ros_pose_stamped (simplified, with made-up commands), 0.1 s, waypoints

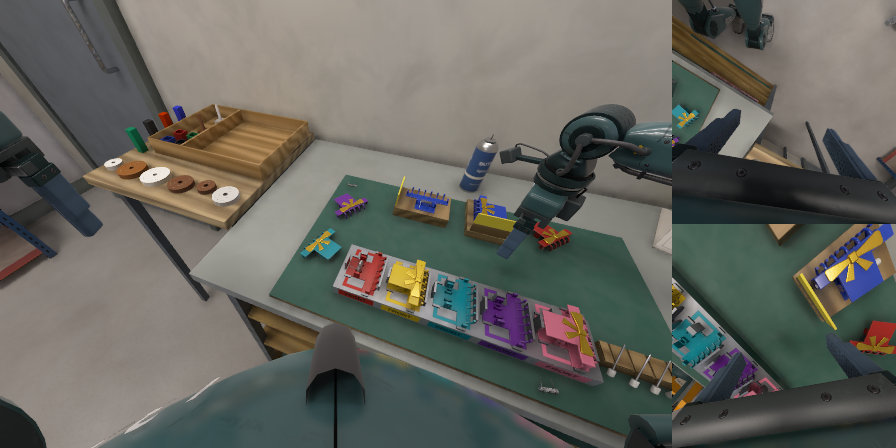R 437 -353 942, 0 1 -100, 70 -71 -1, 107. L 309 342 1105, 0 0 -100, 0 100 0, 110. Base. Head 0 46. Camera 110 0 1309, 70 0 -72, 0 -100 0
right_pose: {position: {x: 0.4367, y: -0.3534, z: 0.9424}, orientation: {x: -0.925, y: -0.380, z: 0.001, w: 0.003}}
right_gripper: {position: 0.1074}
left_pose: {position: {x: 0.3095, y: 0.3424, z: 1.1047}, orientation: {x: 0.000, y: -1.000, z: 0.000, w: 0.000}}
left_gripper: {position: 0.1100}
base: {forward: 0.0000, left: 0.0000, turn_left: 0.000}
head: {pan: -0.001, tilt: 0.800}

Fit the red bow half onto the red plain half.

right_pose: {position: {x: 0.4587, y: -0.4100, z: 0.9420}, orientation: {x: -0.947, y: -0.323, z: 0.000, w: -0.002}}
left_pose: {position: {x: 0.3095, y: 0.3424, z: 1.1049}, orientation: {x: 0.000, y: -1.000, z: 0.000, w: 0.000}}
base: {forward: -0.0001, left: -0.0001, turn_left: 0.000}
head: {pan: 0.017, tilt: 0.802}
